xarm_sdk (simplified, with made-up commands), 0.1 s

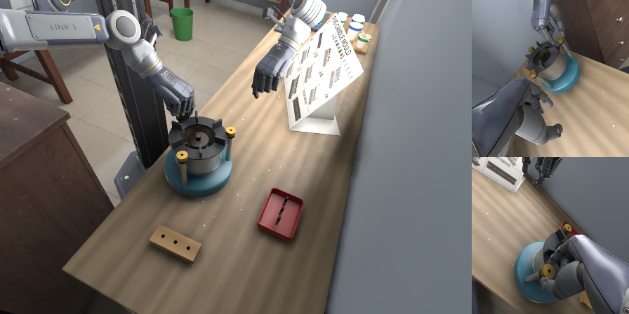R 342 -13 168, 0 0 -100, 75 67 0, 10, tips 15 29 124, 16 64 125, 7 45 63, -10 42 56, -22 42 51. L 385 234 191, 0 0 -100, -26 97 0, 21, tips 15 -22 125, 15 -72 125, 7 -43 74, -10 -40 66, -21 -39 60. Base. Camera 847 -221 649, -48 41 -77, 55 83 10
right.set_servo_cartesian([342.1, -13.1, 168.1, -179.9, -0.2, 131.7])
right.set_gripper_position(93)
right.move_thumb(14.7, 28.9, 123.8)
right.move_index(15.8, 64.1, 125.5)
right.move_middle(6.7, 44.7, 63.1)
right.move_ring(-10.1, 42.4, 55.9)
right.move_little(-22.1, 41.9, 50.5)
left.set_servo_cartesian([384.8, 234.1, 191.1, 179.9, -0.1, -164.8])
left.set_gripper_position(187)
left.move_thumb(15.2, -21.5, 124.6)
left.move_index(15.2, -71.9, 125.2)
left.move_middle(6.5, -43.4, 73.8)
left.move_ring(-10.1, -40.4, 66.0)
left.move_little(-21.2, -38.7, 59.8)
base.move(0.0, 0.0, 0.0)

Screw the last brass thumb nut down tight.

right.set_servo_cartesian([341.7, -13.6, 167.7, -179.8, 0.3, 111.2])
right.set_gripper_position(0)
right.move_thumb(17.2, 48.4, 117.3)
right.move_index(19.0, 42.0, 117.5)
right.move_middle(6.6, 44.3, 63.2)
right.move_ring(-10.6, 41.9, 56.6)
right.move_little(-21.5, 41.4, 50.8)
left.set_servo_cartesian([385.1, 234.1, 191.1, 179.9, -0.1, -164.8])
left.move_thumb(15.7, -21.4, 124.6)
left.move_index(15.1, -71.8, 125.2)
left.move_middle(6.5, -43.5, 74.0)
left.move_ring(-10.1, -40.4, 65.9)
left.move_little(-20.9, -38.6, 59.9)
base.move(-0.2, 0.0, 0.0)
